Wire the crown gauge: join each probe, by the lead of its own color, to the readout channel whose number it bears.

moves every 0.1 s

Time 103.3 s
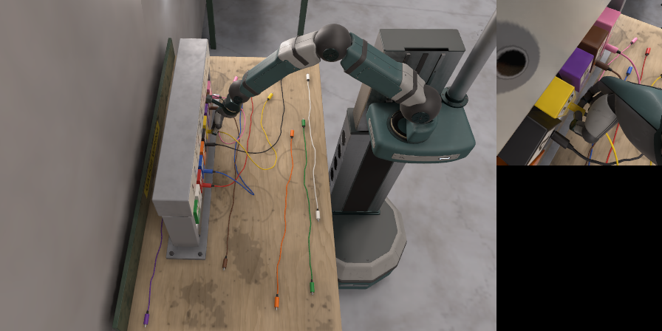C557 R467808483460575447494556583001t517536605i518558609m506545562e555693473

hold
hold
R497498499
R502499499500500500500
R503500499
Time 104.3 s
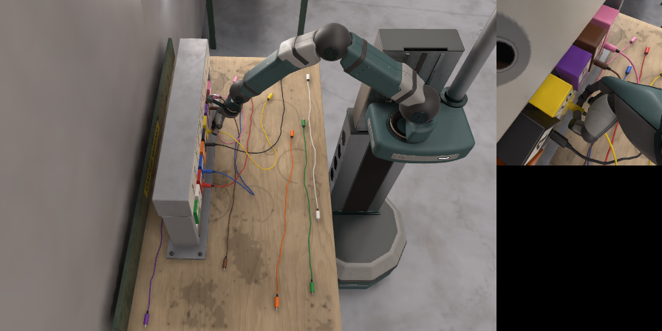C557 R467808483460575447494556583001t519535606i521558609m506545562e556693473

Rt499498500i497501499
R498497500500500501500t499496501i493503499
Rt500491500i497509498m500499503
R502499501t499491500i498509498m500499506
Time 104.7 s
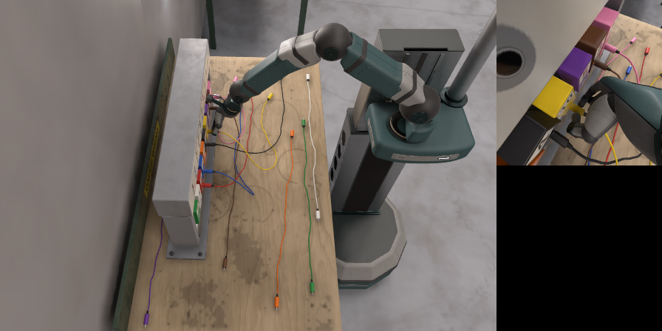C557 R467808483460575447494556583011t518528606i518564608m506544564e556692473

R504496503500501500500t499496500i499506499
R506493505t499501500i500501500m500500506
R510488508500501500500t500502500i500499500m500500506
R515483508501501501500
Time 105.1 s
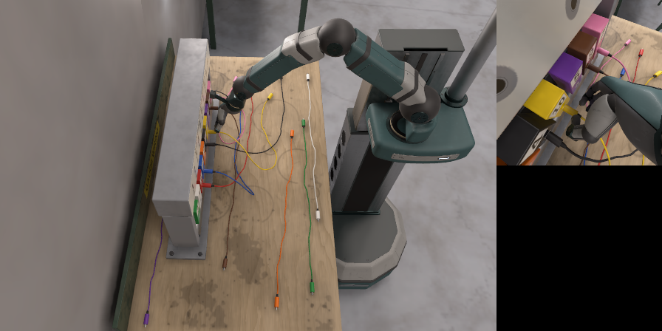C557 R470804486458575448495555583014t517527606i517567608m506544572e558689474

R523480495502498502500i500499500m500500503
R529480479503493503500t500499500i500501500
R528487464503489504500
R524495456503487504500
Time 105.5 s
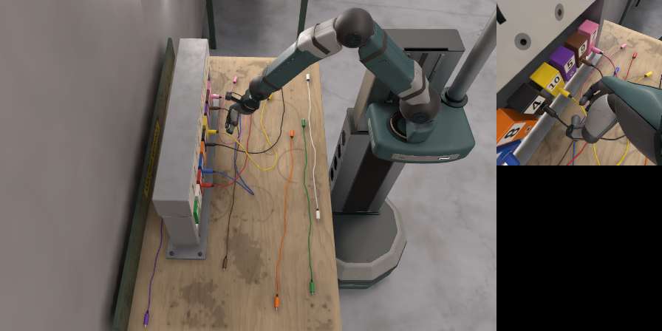C557 R482797476460574446483551584015t517527606i517568608m506544574e566678470

R520501451503486504500t500499500
R518503449503485504500
R517504448503485505500
R516505447503484505500
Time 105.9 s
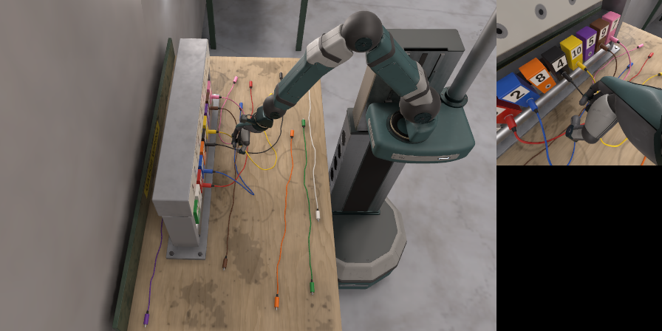C557 R490799455467575442461545580015t517526606i517568608m506544574e569674462

R515507447503484505500
R515508447503484505500
R516508447502484505500
R515508447502484505500
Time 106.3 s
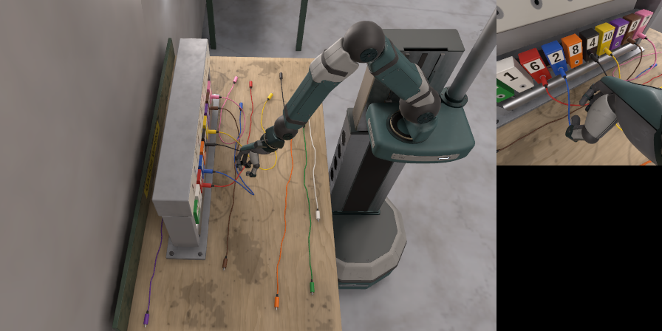C557 R497802434476575439440538570015t517526606i517568608m506544574e569675453

R515509447502484505500
R515510448502484505500
R515510447502484506500
R515510447502484506500
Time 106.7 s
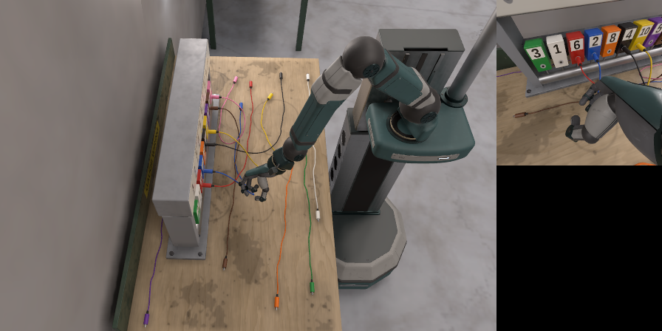C557 R503806412485576437422531555015t517526606i517568608m506544574e568678442

R516510448502484506500
R516510448501484506500
R516511448501485506500
R516511448501485506500
